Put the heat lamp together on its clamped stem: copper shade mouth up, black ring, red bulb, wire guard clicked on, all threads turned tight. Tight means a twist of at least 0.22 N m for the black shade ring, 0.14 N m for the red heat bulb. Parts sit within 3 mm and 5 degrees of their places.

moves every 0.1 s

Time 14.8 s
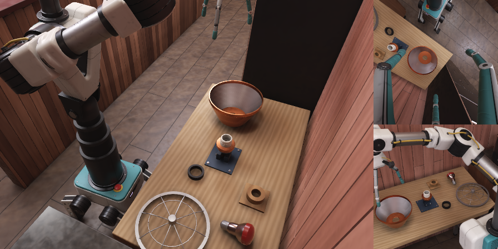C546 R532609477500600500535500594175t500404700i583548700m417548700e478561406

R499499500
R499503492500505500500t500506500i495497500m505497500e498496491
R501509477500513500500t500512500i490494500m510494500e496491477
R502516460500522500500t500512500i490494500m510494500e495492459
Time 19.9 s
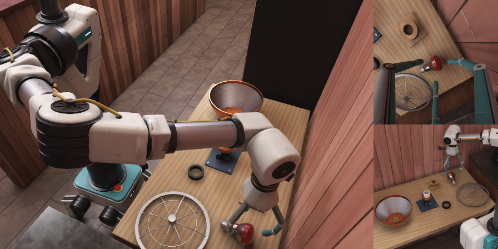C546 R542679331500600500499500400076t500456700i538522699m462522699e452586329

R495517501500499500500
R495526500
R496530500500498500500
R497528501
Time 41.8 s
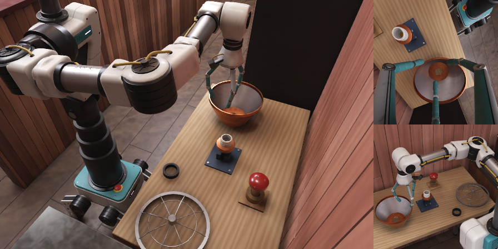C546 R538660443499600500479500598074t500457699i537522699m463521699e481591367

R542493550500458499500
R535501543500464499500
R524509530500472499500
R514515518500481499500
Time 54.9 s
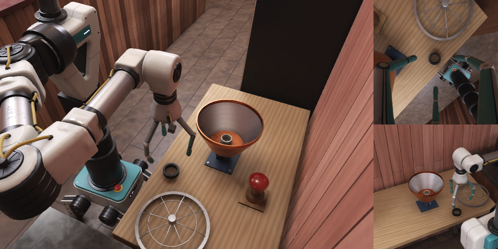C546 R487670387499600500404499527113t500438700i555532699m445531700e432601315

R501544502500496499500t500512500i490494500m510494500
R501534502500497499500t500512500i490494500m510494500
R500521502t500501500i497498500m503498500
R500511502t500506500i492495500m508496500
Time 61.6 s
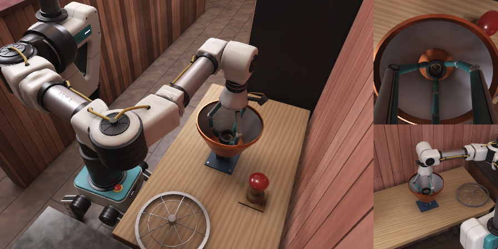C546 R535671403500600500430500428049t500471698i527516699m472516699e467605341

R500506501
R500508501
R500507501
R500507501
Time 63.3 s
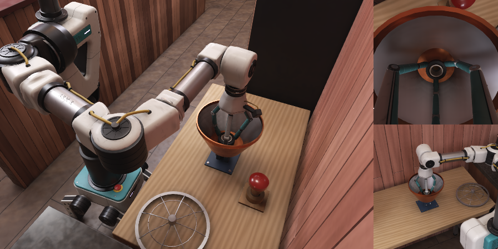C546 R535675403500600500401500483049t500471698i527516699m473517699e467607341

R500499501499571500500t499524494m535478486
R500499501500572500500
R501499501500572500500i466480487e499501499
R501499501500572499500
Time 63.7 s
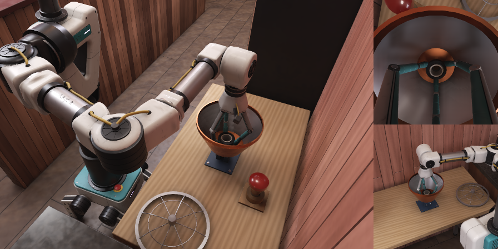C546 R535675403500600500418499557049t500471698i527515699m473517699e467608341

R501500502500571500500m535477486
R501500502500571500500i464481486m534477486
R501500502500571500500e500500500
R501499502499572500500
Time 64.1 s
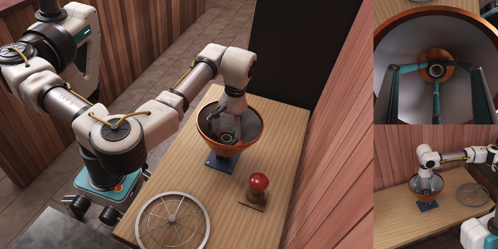C546 R535675403500600500482500598049t500470699i528515699m474517699e467608341

R501499502499572500500
R501500502500572500500i463483486m532477486
R501500502500572499500e499502499
R501500501500571499500
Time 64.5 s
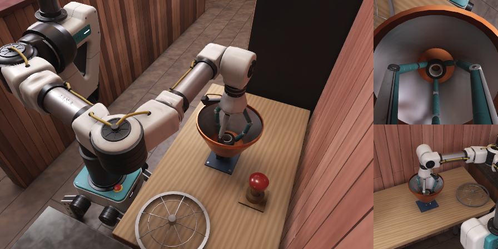C546 R535675403500600500557500582049t500469699i528514699m474515698e467608341

R501500501500571500500
R502500501500571500500
R502500501500572500500e500501500
R501500501500572500500t500527493i464485487m532478487
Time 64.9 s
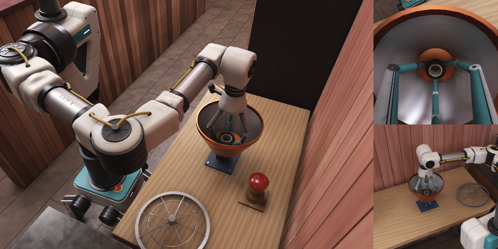C546 R535675403500600500598500519049t500468699i527514698m473514698e467609342

R501499501500572499500
R501500501500572499500
R501500501500572500500e500501499
R501500501500571500500i467484488m534480487
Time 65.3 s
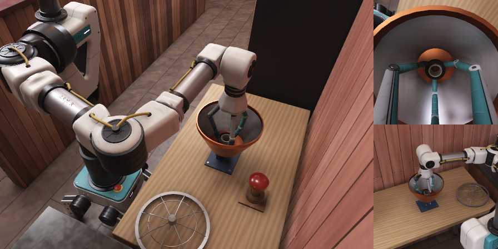C546 R535675403500600500583501444049t500468699i525515698m471513698e467609342

R501500501500571500500
R500500500499571500500i469483488m536481487
R500500501499572500500e499502499
R500500501499572500500
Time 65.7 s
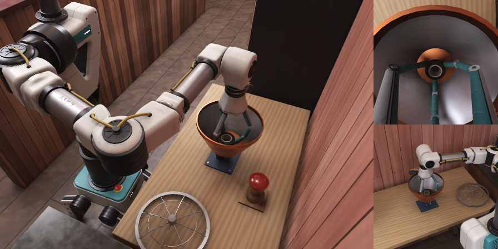C546 R535675403499600500520500402049t500469699i525515698m471514699e467610342

R500500501500568499500
R500500501500550499500t499527493i469481488m537481486
hold
hold
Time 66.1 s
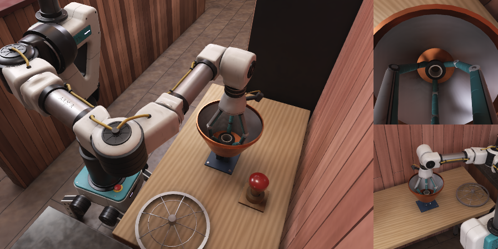C546 R535675403500600501469501405049t500469699i525515698m471514699e467610341

R501500501499504500500
hold
hold
R500499501500500500500t499527493i470480488
hold
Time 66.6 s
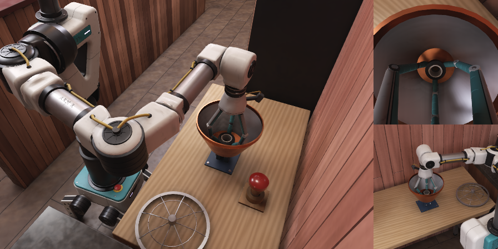C546 R535675403500600500466500406049t500469699i525515698m471514699e467610342

hold
hold
R500499501500500500500
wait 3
Rt499526493i471481488m535482487
Rt499513498i486491496m517491496
R501499502499498500500t500499500i500500501m500500501
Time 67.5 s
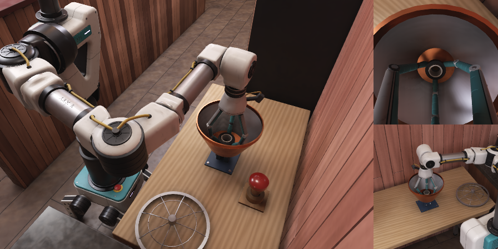C546 R535675403500600501466501406050t500469699i526515698m471515699e467610341

R501500501499485499500i501500500m499500500
R501500501499468499500t500498500i501500500m499501500
R500500501500450500500t500498500i502500500m500501500
R499499501500438500500t500497500i503501500m499502500
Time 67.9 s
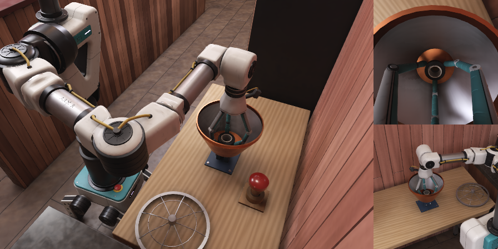C546 R535675403500600500500500400056t500466699i528516699m468516700e467610342

R499499502500431500500t500496500i505503500m498503500e499498499
R499499502500428500500m498503500
R499499501500427500500t500498500i503502500m499502500
R499499501500426500500m500501500
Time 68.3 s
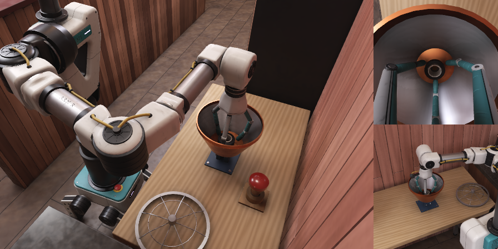C546 R535675403500600500571500429063t500462699i532518699m466519699e467610342

R499499501500426500500i501501501e499498499
R499499501500426500500
R499498501500426500500
R499499501500426500500
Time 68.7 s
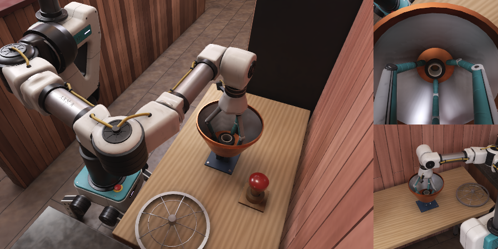C546 R535675403500600500600500502064t500462699i533519700m467519699e467609341

R499499501500426500500e500498499
R499499501500426500500
R499499502500426500500
R499499502500425500500
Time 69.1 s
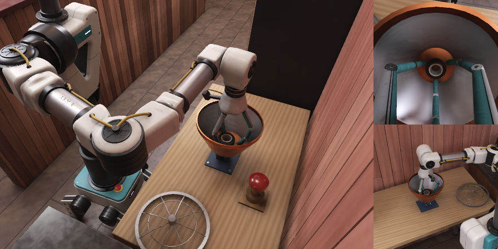C546 R535675403500600500567500574064t500462699i533519700m467519699e467609341

R499499502500425500500e500498500
R499499501500426500500
R499499501500426500500
R499499501500426499500
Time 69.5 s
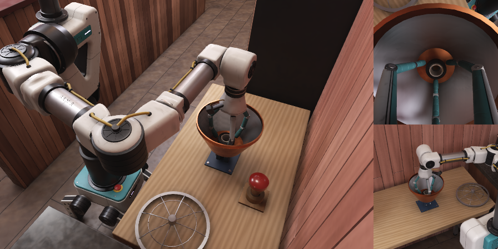C546 R535675403500600500492500600064t500462699i533519700m467519699e467608341

R499499501500426499500e499498499
R499499501500426499500
R499499501500426500500
R499499501500429500500
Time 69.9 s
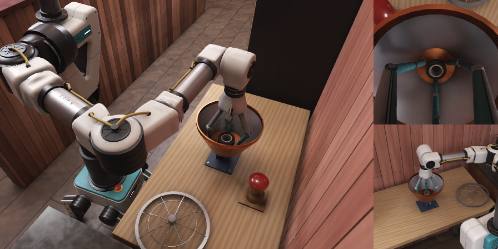C546 R535675403500600500423500563064t500462699i533519700m467519699e467608341

R499499501500448500500
hold
R499499502499487499500
hold
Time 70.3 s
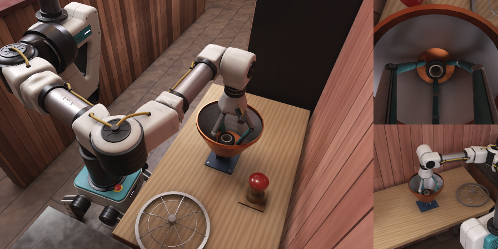C546 R535675403500600500405500532064t500462699i533519700m467519699e467608341

hold
R500498501500500500500
hold
hold
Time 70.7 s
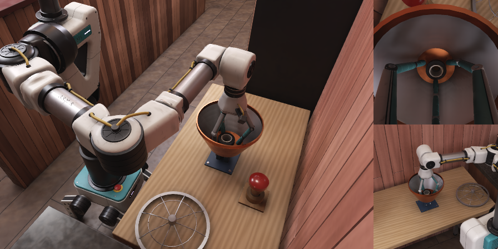C546 R535675403500600500405500532064t500462699i533519700m467519699e467608341

R499499501500501500500t500502500i497498500m502499500
R499499501500502500500t500508500i492495500m507496500
Rt500502500i499499500m501499500
R499499501500506500500t500508499i490494498m510494498
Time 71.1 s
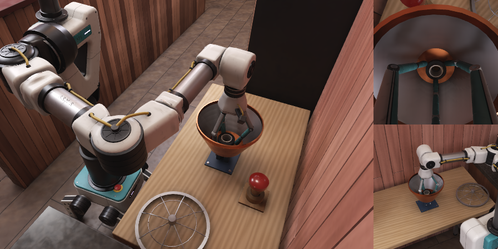C546 R535675403500600500406500533056t500467699i529517700m470517700e467608341

R499499502500524500500t500516496i478488493m522488494e500498500
R499499502500544500500t500527492i466480487m535480488
R500499501500560500500t500527492i465481487m535479487
R500499501500568500500m533479487
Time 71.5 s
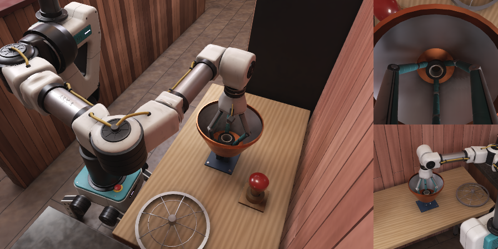C546 R535675403500600500430500572049t500470698i528514699m473517699e467608341

R500499501500571500500i464482487m532478487e500501500
R500499502500572500500
R500499502500572500500t500525493i464483487
R500499502500572500500
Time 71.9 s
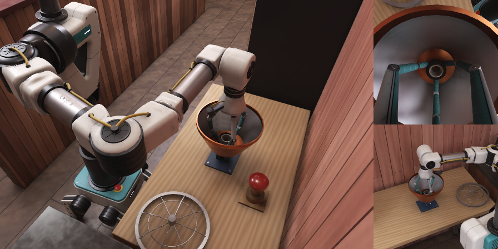C546 R535676403500600500501500600049t500470698i528514699m474517699e467609341

R500499502500572500500e501500500
R500499501500572500500
R501499501500572500500
R501499501500572500500i464484487m532477488
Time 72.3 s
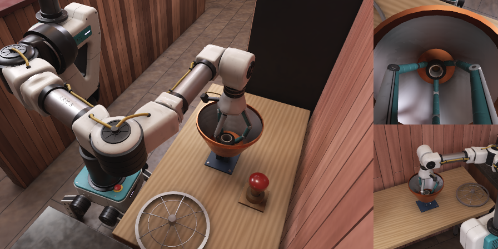C546 R534676403500600500572500570049t500470698i527514699m473517699e467609341

R501499501500572500500e500501501
R501499501500573500500
R501499501500573500500
R501499500500573500500
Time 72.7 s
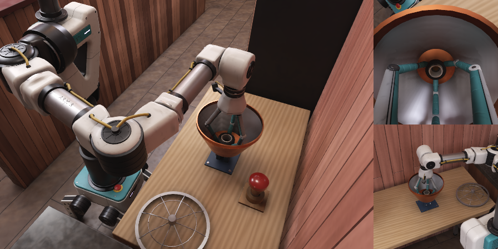C546 R534676403500600500600500498049t500470698i526515699m472516699e467609341

R501499500500572500500e500501499
R501499500500572500500
R500499500500572500500
R500499500500572500500
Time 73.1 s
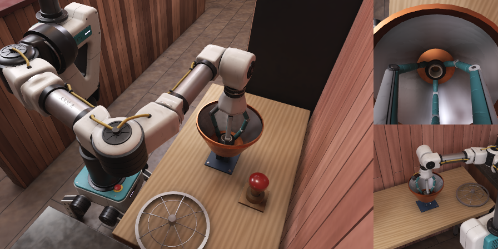C546 R535676403500600500569500428049t500470698i526515699m472515699e467610341

R500499500500572500500e499502499
R500499500500572500500
R499499500500572500500
R499499500500569500500
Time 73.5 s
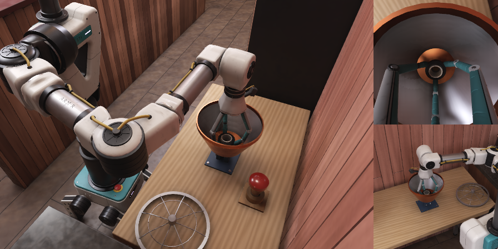C546 R535676403500600500498500400049t500470698i526515699m472515699e467611341

R499499500500551500500
hold
hold
Ri467483488m534479487
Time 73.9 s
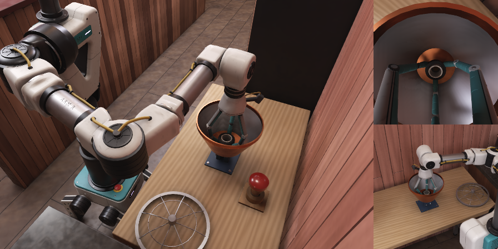C546 R535676403500600500464500407049t500470698i526515699m472515699e467612341

hold
hold
R499499501500501500500t500520495i474487492m526484491
R499499501500499500500t500507499i491496498m509494498e500497500
R499499501500485500500t500499500i500501500m499500500e500496500
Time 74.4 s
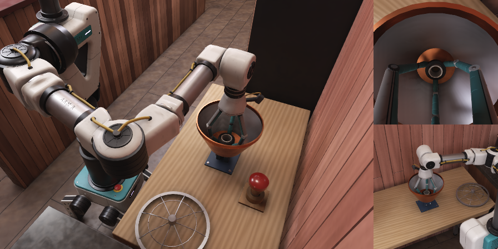C546 R535676403500600500463500407050t500469699i526515699m472516699e467612341

R499499501500468500500t500499500i501501500m499501500
R499499501500451500500t500499500i502501500m499501500
R499499501500439500500t500499500i502501500m499502500
R499499501500431500500t500496500i505503500m497502500
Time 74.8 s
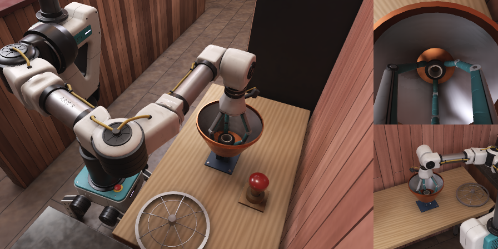C546 R535676403500600500506500400055t500466699i528517699m470517699e467611341

R499499501500428500500t500495500m497502500e500497500
R499499502500426499500t500495500
R500499502500426499500t500498500m499501500
R500499501500425500500
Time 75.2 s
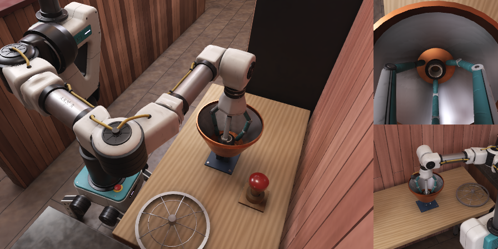C546 R535676403500600500576500435064t500461699i532519699m467518699e467610341

R500499501500426500500e500497500
R500499501500426500500
R499498502500426500500
R499499501500425500500
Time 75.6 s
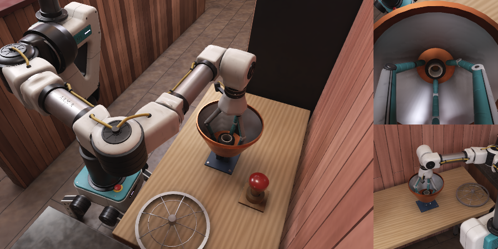C546 R535676403500600500600500510064t500461699i533519699m467519699e467609341

R499499501500425500500
R499499501500425500500e500498499
R499499501500426500500
R499499501500426499500
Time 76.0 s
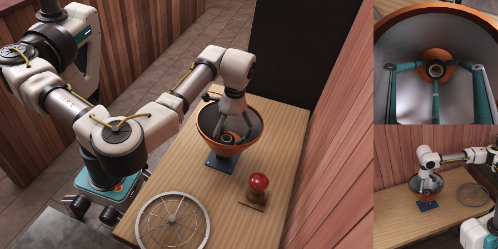C546 R535676403500600500561500579064t500461699i533519699m467519699e467609341

R499499502500426499500
R500499502500425499500e500498500
R500499502499425500500
R500499501499426500500
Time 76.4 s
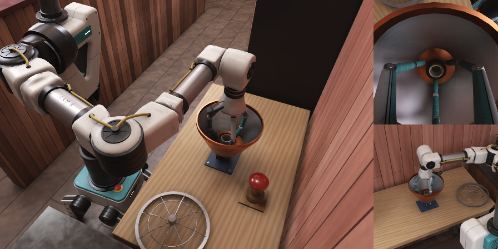C546 R535676403500600500484500599064t500461699i533519699m467519699e467609341

R499499501500426500500
R499498501500426500500e499498499
R499498501500429500500
R499498501500448500500
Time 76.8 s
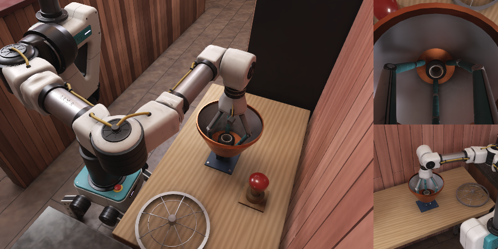C546 R535676403500600500418500557064t500461699i533519699m467519699e467608341

R500499502500470500500
hold
hold
R499499501
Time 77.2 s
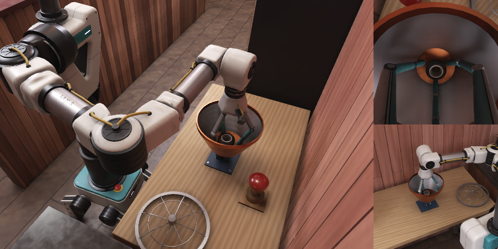C546 R535676403499600500406499534064t500461699i533519699m467519699e467608341

hold
Rt500502500i498499500m502499500
Rt500507500i493496500m507496500
R499499501500502500500t500511500i491494500m510494500
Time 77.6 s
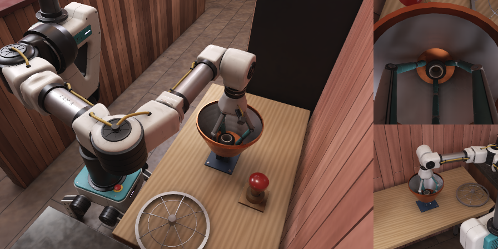C546 R535676403500600500406500534055t500465699i529517699m470517699e467608341

Rt500501500i500499500m501500500
R500499501500506499500t500504499i492495498m509495498
R500499501500524500500t500514496i478488493m522488493
R500499501500544500500t500525493i466481488m534481488
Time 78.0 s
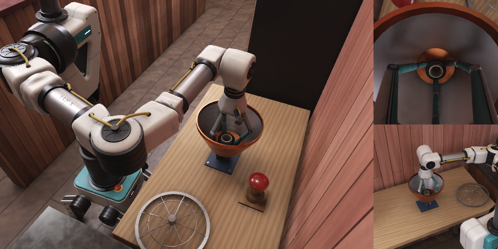C546 R535676403500600500411500546050t500469698i528515699m472516699e467608341

R500499501499561500500t500524493i465482487m534480487e500500500
R500499501499568500500
R499498502499571500500
R500498502500572500500
